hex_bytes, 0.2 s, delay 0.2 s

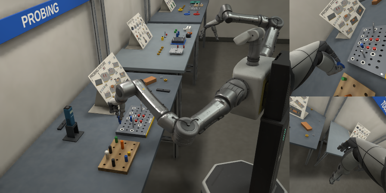R 446 702 2124, 0 100 0, -82 0 58, 104, tips 9 -10 133, 25 112 135, 7 113 135, -11 113 131. L -183 845 1319, 0 100 -1, 63 -1 -77, 4, tips 16 -35 134, 17 -63 135, 7 -48 68, -11 -46 60. Base. Camera 1000, -3 48 87, 100 5 0

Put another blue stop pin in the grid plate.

8008008008008008000008008008008008008008008008008008008009FE6B3863800800800FFF8007F480080480C7FF800800800800800800800800800
